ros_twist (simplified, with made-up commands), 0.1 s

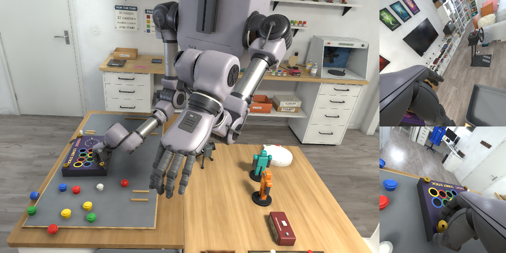R 345 -331 951, -1 1 -100, -5 -100 -1, 31, tips 15 24 125, 22 69 126, 5 71 126, -11 41 60, -27 39 54. L 589 256 1362, 0 0 -100, -100 0 0, 96, tips 15 12 123, 26 -105 124, 5 -106 125, -16 -106 122, -40 -102 103. Base. Camera 958 523 1723, -73 -48 -48, -58 81 7

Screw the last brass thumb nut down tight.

right_twist: {linear: {x: -0.003, y: 0.003, z: 0.001}, angular: {x: -0.01, y: 0.01, z: 2.06}}
right_gripper: {position: 0.031}
right_thumb: {thumb_x: 0.000, thumb_y: 0.000, thumb_z: 0.000}
right_index: {index_x: 0.000, index_y: 0.000, index_z: 0.000}
right_middle: {middle_x: 0.000, middle_y: 0.000, middle_z: 0.000}
right_ring: {ring_x: 0.001, ring_y: 0.005, ring_z: 0.014}
right_little: {little_x: -0.003, little_y: -0.004, little_z: 0.011}
left_twist: {linear: {x: 0.000, y: 0.000, z: 0.000}, angular: {x: 0.00, y: 0.00, z: 0.00}}
left_gripper: {position: 0.096}
left_thumb: {thumb_x: 0.000, thumb_y: 0.000, thumb_z: 0.000}
left_index: {index_x: 0.000, index_y: 0.000, index_z: 0.000}
left_middle: {middle_x: 0.000, middle_y: 0.000, middle_z: 0.000}
left_ring: {ring_x: 0.000, ring_y: 0.000, ring_z: 0.000}
left_little: {little_x: 0.000, little_y: 0.000, little_z: 0.000}
cmd_vel: {linear: {x: 0.000, y: 0.000}, angular: {z: 0.00}}
